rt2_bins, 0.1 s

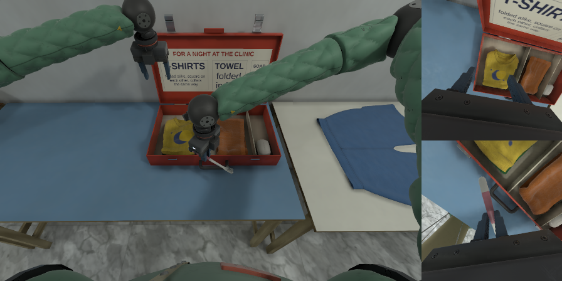R 514 19 151, 0 0 -100, 83 -55 0, 13. L 772 202 309, 14 0 -99, 0 -100 0, 72. Base. Head 0 50. Camera 141 2 687, 64 0 -77, 0 -100 0

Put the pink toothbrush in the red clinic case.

0 138 118 128 128 127 118 233 128 128 128 128 128 128 88 128 128 128 128 128
